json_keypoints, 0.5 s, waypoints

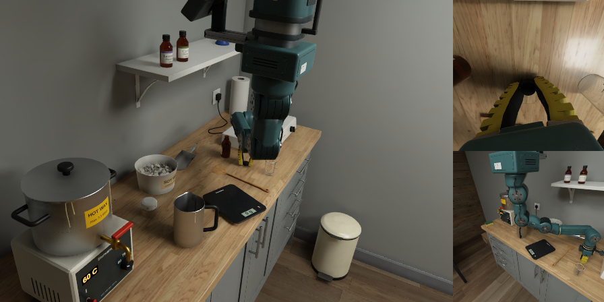R 216 -398 12, 0 1 -100, -96 -28 0, 20. Base. Camera -356 1047 890, 38 -80 -47, -88 -46 8
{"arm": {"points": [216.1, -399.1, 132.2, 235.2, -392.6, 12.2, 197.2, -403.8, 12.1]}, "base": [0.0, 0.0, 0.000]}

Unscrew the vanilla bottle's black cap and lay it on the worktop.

{"arm": {"points": [215.4, -398.8, 124.8, 227.6, -394.7, 4.9, 203.7, -401.8, 4.8]}, "base": [-0.3, -0.1, 0.000]}
